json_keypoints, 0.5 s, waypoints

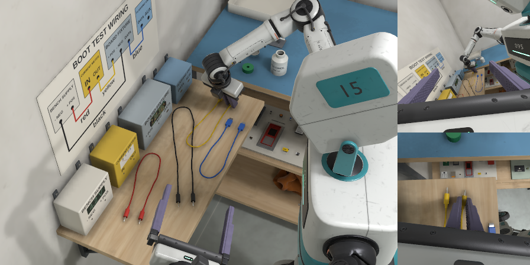R 355 -524 17, -19 -34 -92, -87 49 0, 12. L 379 145 402, -5 -100 -7, -95 7 -32, 128. Camera 279 835 1427, 9 -65 -75, -99 -12 -1
{"right": {"points": [377.5, -482.9, 127.7, 368.8, -531.3, 17.1, 341.3, -515.8, 16.9]}, "left": {"points": [385.0, 264.6, 410.5, 308.5, 150.4, 378.8, 448.5, 139.6, 425.6]}}

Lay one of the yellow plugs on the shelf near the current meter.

{"right": {"points": [377.1, -481.3, 140.7, 365.0, -527.3, 30.1, 347.2, -518.1, 30.0]}, "left": {"points": [384.8, 264.5, 410.5, 308.5, 150.3, 378.8, 448.5, 139.6, 425.6]}}
